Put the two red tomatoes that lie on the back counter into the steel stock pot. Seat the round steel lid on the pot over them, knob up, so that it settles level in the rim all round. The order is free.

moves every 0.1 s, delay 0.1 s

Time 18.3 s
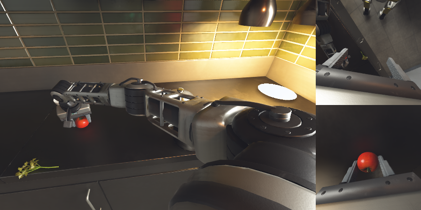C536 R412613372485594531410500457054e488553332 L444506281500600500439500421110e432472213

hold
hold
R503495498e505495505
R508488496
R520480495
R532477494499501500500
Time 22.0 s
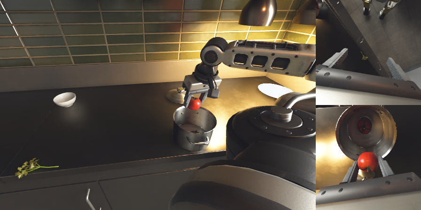C536 R533581363492597525405500470053e597525308 L444506281500600500439500421110e433472213

R500530500e498502504
R500536500e497502506
R500537500e497503507
R500537500
R500534500
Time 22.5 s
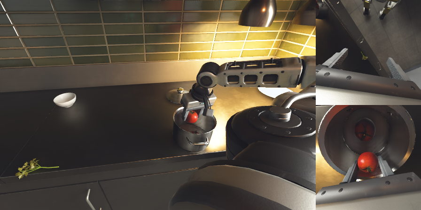C536 R533599363492597525405500470053e596527310 L444507281500600500439500421110e432473213

R501527499
R500519499
R500513500
R500509500
R500505500
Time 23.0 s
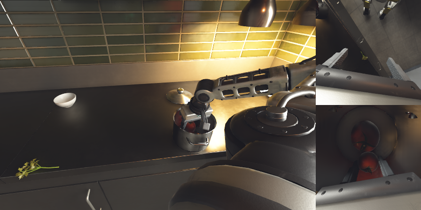C536 R533611363492597525405500470053e593527315 L444507281500600500439500421110e432473213

R500502500500500500515
hold
hold
hold
hold
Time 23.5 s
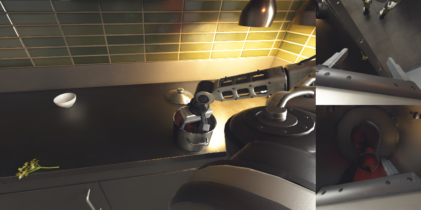C536 R533612363492597525405500470068e593527315 L444507281500600500439500421110e432473213

hold
hold
R500493500
R500484500
R500470500
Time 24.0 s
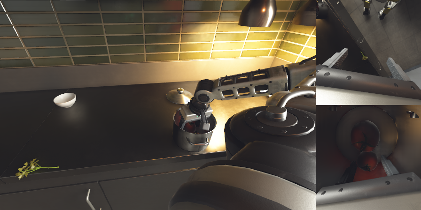C536 R533610363492597525405500470068e593527315 L444507281500600500439500421110e432473213

R500459500e507499487
R500452502501502500500e508501487
R500451506501505500500
R500459521502507500500
R500472536502508500500
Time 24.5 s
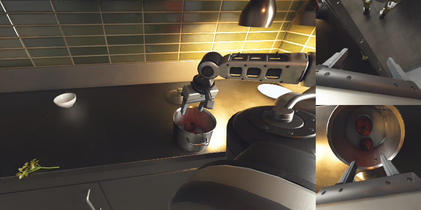C536 R533587365493596527403500474068e596527309 L444507281500600500439500421110e432473213

R499491547502508500500
R499507551502508500500
R499515553503508500500
R499516553503508500500
R499517553503508500500
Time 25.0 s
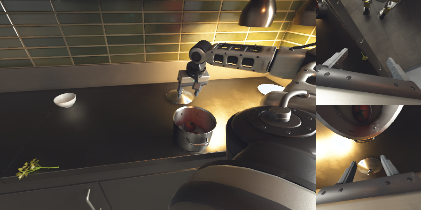C536 R533587390497595531401500489068e588529322 L444507281500600500439500421110e432473213

R500517553503508500500
R500517553503508500500
R499517552503508500500
R499516549504507500500
R500514544504506499500
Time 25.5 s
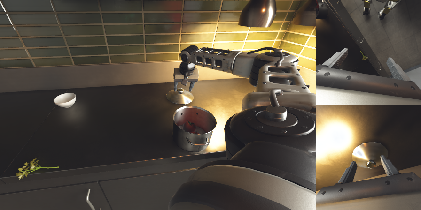C536 R532595418501594534400500504068e572536337 L444507281500600500439500421110e432473213

R500510534503505499500
R500506522502503500500
R500503511
R501501504501501500500
R500500501
